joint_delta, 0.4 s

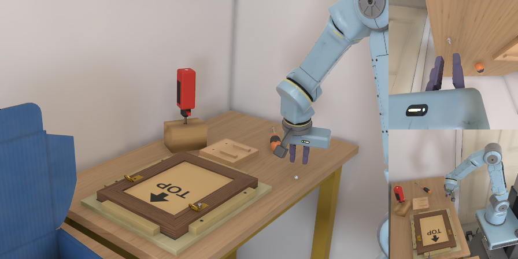R joints 0 11 -24 130 -24 34 52, 401 -174 47, 9 -26 -96, 94 34 0, 19. Torso joints 420. Camera -101 826 543, 59 -72 -37, -77 -64 2

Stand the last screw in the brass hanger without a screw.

R478503484511468476548500
